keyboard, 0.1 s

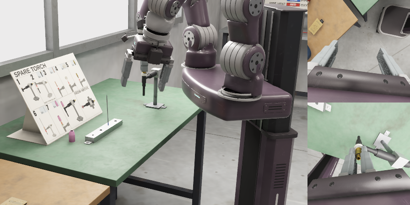R -30 450 1911, 0 100 0, -16 0 99, 15. L -20 308 1140, -22 96 18, 95 17 26, 94. Base. Camera 1445, 1 30 95, 100 -3 0

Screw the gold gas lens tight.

R> s1 e13 x7
